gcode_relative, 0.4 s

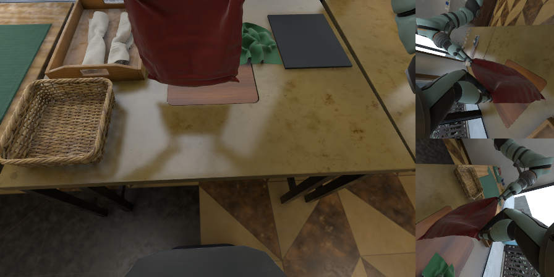R 634 -89 292, 37 0 -93, 0 100 0, 0, tips 13 42 104, 13 52 105, 5 37 54. L 634 116 292, 38 0 -93, 0 100 0, 0, tips 12 -38 105, 14 -49 106, 5 -38 53. Base. Head -3 46. Camera 208 -4 482, 48 -4 -88, -5 -100 1

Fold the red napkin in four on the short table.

T1 G91 G1 X18.2 Y-0.1 Z-10.9 A0.0 B0.0 C0.0 S0.3
T2 G91 G1 X18.2 Y0.5 Z-10.4 A0.0 B0.6 C0.0 S0.0
